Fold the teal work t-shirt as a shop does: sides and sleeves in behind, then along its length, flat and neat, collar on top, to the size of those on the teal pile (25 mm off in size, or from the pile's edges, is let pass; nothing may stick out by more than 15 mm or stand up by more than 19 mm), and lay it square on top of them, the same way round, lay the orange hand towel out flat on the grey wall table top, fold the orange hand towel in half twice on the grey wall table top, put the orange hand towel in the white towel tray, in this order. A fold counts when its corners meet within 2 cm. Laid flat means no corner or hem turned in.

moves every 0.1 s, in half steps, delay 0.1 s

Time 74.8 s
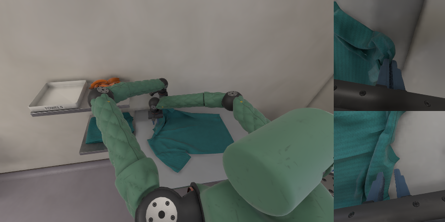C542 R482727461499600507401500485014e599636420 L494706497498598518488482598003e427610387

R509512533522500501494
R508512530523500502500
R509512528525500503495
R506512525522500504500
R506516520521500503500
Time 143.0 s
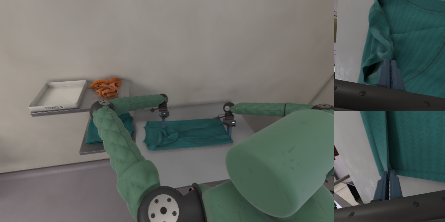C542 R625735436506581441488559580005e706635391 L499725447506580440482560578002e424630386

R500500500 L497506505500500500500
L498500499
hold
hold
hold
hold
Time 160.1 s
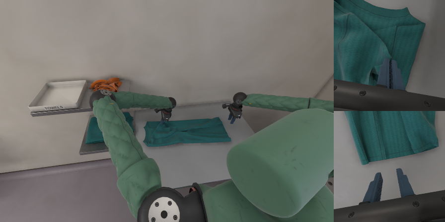C542 R625710452500600500489500599031e722621377 L493725459469595497489499599003e425612386

L504444460
L504444460
L503448457
L504448453
L503452453e492478489
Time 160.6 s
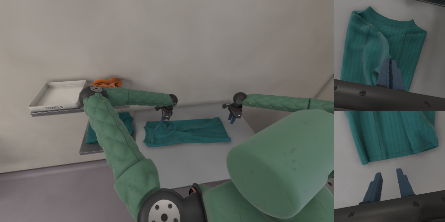C542 R625711452500600500489500599031e722622377 L494711449469595497489499599003e419604380

L503452451e494476490
L504456449e492482489
L505456447e487482485
L504458444
L504458444
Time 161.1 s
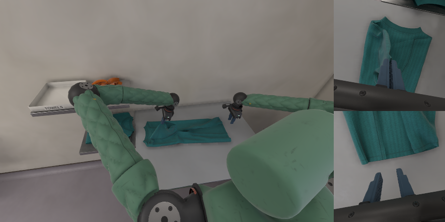C542 R625711452500600500489500599031e722622377 L496700436469595498489499599003e414596374

L504460444
L504462444
L506470441e494488490
L508480437e492488489
L511488434e496492494
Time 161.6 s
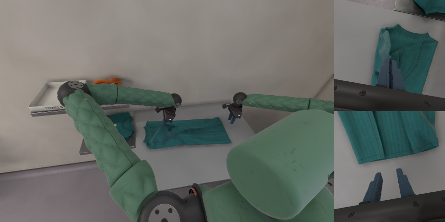C542 R625710452500600500489500599031e722622377 L497692421469595498489499599003e409591368

L513498435
L511514448
L509530467
L503534504
L495530538
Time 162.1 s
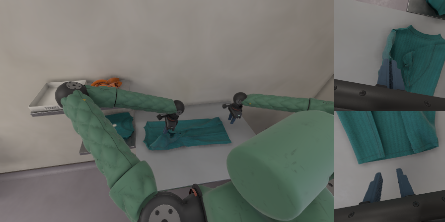C542 R625710452500600500489500599031e722622377 L500697411469595497489500599003e409594369

L491526556e521518525
L491526556
L492528554
L493534552
L492538549
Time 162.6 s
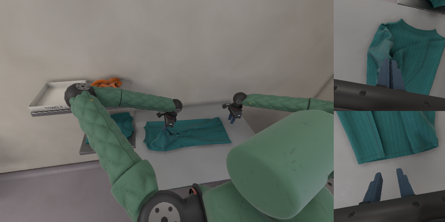C542 R625711452500600500489500599031e722622377 L499705426469595496489500599003e413599374

L490538549
L491540547e527528528
L495542544
L495542544
L492544540
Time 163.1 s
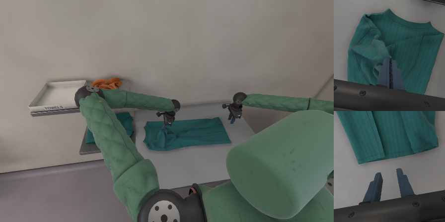C542 R625711452500600500489500599031e722622377 L497716439469595496489500599003e418606380

L493542534
L494534526
L495524520
L497516512
L499508506e519514516
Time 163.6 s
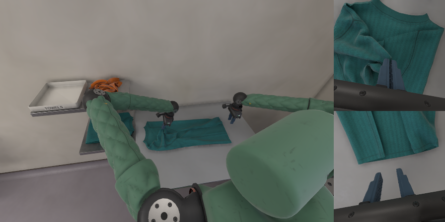C542 R625711452500600500489500599031e722622377 L496725446469595497489500599003e421612383

Le516504512
hold
hold
hold
L497498496
L498500499
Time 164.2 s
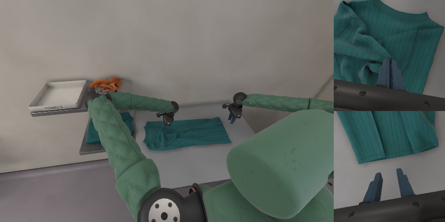C542 R625710452500600500489500599031e722622377 L496725447469595497489500599003e422611384

L497500505
L497502512
L494504517
L492508523
L491512529
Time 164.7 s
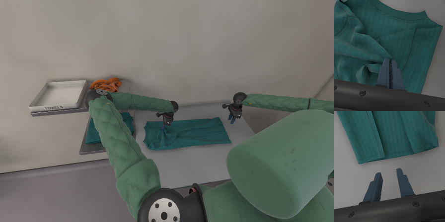C542 R625711452500600500489500599031e722622377 L496727450469595497489500599003e423613385

L492518531
L493522530
L493524523
L496522518
L496516514
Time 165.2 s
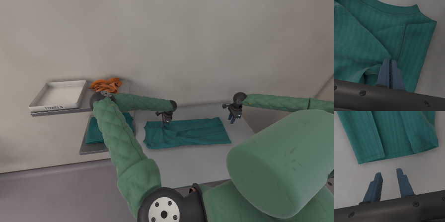C542 R625711452500600500489500599031e722622377 L494733458469595497489500599003e427618387

L497512507e522514515
L496508503e520514514
hold
hold
L498496499
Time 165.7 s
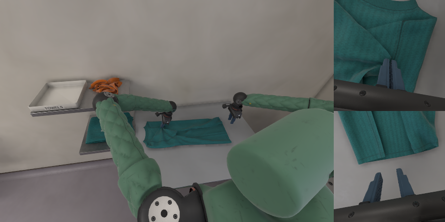C542 R625711452500600500489500599031e722621377 L494736460469595497489500599003e428618388

hold
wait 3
L499504497
L500510496
hold
L499500497500502500510
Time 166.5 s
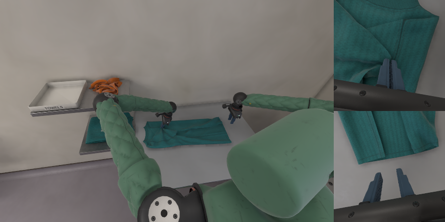C542 R625711452500600500489500599031e722621377 L494737460469595497489500599003e428620388

L497498496500502500509
L497498496500500500500
hold
L498496499500500500509
hold
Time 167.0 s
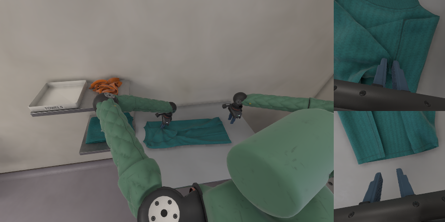C542 R625711452500600500489500599031e722621377 L494737460469595497489500599012e428620388

hold
L499498497
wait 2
L499496497
L502486501
L503476504
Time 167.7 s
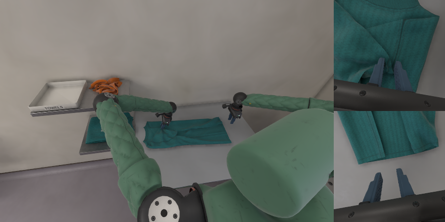C542 R625711452500600500489500599031e722621377 L494737460469595497489500599022e428619388

L503480504
hold
hold
hold
L499486497
L501474494
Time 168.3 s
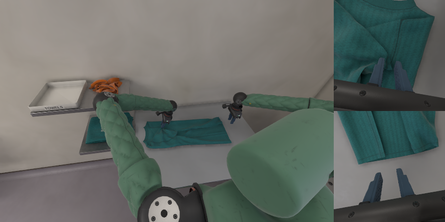C542 R625711452500600500489500599031e722621377 L495734460469595497489500599022e428618388

L504460491e509484504
L508452484
L512440479502500496500
L515432472501500494500
L518432462500500491500
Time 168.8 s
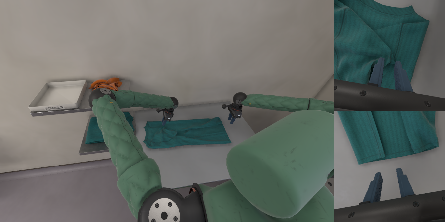C542 R625711452500600500489500599031e722622377 L497721456471596498490499599022e425610385

L521440455501500489500e483480485
L519444449501498489500e478478481
L522444449501500489500e478482481
L519454451500500491500e483490485
L515460459499500493500e489494490
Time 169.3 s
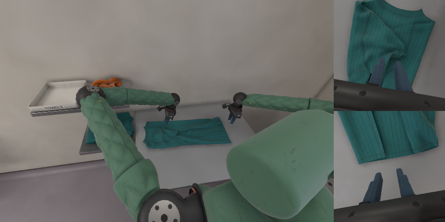C542 R625710452500600500489500599031e722622377 L503706444480598499490499599022e417603378

L510472469500500496500e494498495
L507478477500500496500e500502500
L504486486
hold
hold
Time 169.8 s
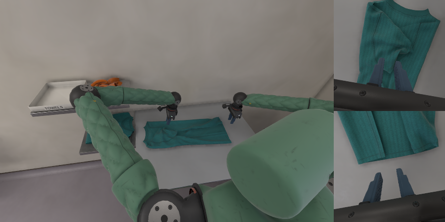C542 R625711452500600500489500599031e722621377 L505702439483598498490500599022e415601376

hold
L499504497501494498503
L501510498501490498509
L502516501502484496500
L504520502502478496517
L504528500504472495500
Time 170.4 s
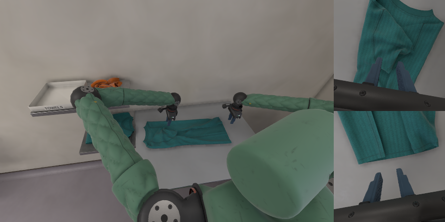C542 R625710452500600500489500599031e722621377 L506705440485599497478499598039e415604377

L506532501504468495509e511530514
L506532501503466493500e508526511
L506532501503466493509
L506530501505466494500
L505530503505466494509
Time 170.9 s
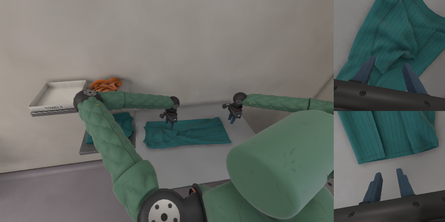C542 R625710452500600500489500599031e722622377 L508715441491600497450498587057e415610378

L505528503503464493500
L504528500503464493508
L504524500505466494500e506522507
L504524500505466494508
L504524500504468495500
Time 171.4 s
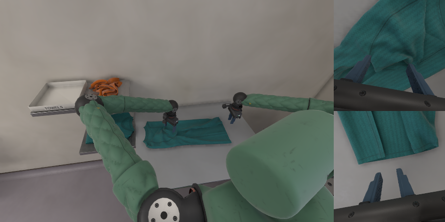C542 R625710452500600500489500599031e722622377 L510722442498600499425499566082e414615378

L501530498503472495500
L500542500502484496500
L501556498e518542517
L501558498e518540517
L501548498e519532516
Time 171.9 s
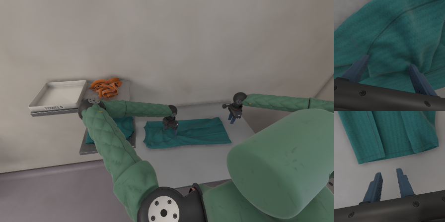C542 R625710452500600500489500599031e722620377 L510734442500600500417500556082e415622379

L502536496e516526514
Re490500511 L503518499
L499510497
L497502496501500498497
L498504495501500498490
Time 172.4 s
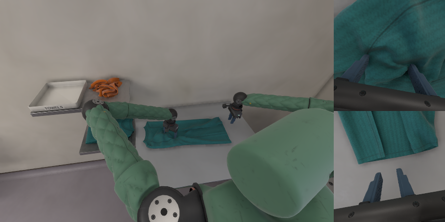C542 R625711452500600500489500599031e722621377 L511740442500600500417500556080e417625381

L499500497500500500505
L499500497500500500509
L499500497
hold
hold
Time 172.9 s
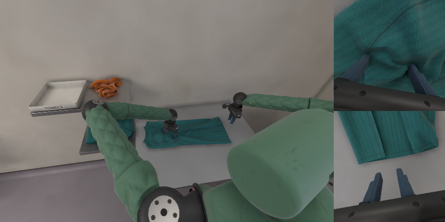C542 R625711452500600500489500599031e722621377 L511740442500600501417499556081e417624381

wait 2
L499490497
L499478497
L498462499
L496448498
L497434496498506499500
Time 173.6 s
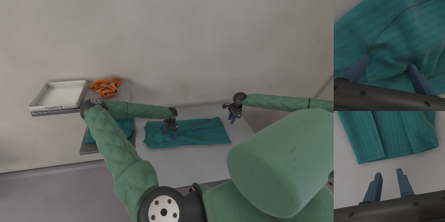C542 R625711452500600500489500599031e722621377 L511733442500600501417500556082e415621379

L497428496498512499500
L490434498500516500500
L483448499500520500500e493478492
L483462499500518500500
L487472498500514500500
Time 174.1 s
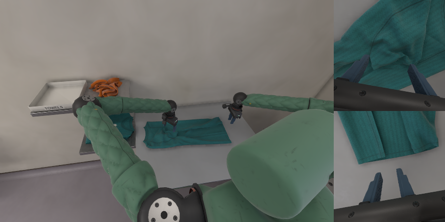C542 R625711452500600500489500599031e722621377 L508719442500600500426500567082e411614375

L492484498
hold
hold
hold
R498496499500504500500 L510496498500498500500
R497496501500510500500 L522494495500494500497
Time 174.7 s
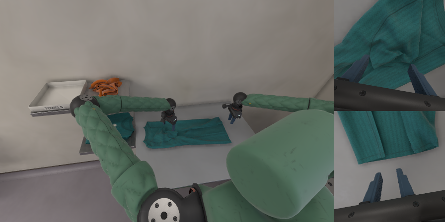C542 R625711452500600500489500599031e722621377 L508717442500600500428500569082e411613375

R497498505501516498500 L540490495500490500500
R498498510503522499500 L554488493500488500500e543502536
R496498514502528501500 L570486493500484500495e555500544
R495498515500534500503 L581486492500482500492e562502547
R495498515500536500500 L584488491501480498500e565506546
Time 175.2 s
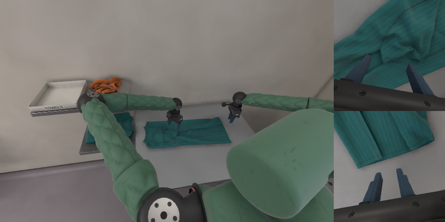C542 R625711455500600501509499600031e720621379 L522715441500600500420500561070e421612383

R494498517500536500500 L584488491501480498497e567508545
R496498518500536500500 L587488490501480498500e570504544
R494500517500534500500 L588490491500482500496
R494498517501536498500e475504526 L589490494500480500500
R494498517501536498500e475500526 L587492495500480500496
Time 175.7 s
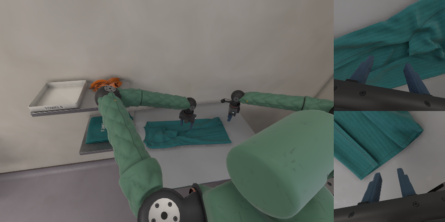C542 R624711461500600500540500591034e717622382 L545713439500600500411500546064e438611393

R493500519502536501500e475504524 L587494495501480498500
R495502520502534501503 L586498492501482498497
R495500520500534500500 L589498494500480500500
R492500521500536500500 L591498494500480500497e590514534
R492504521500536500500 L589502494500480500500
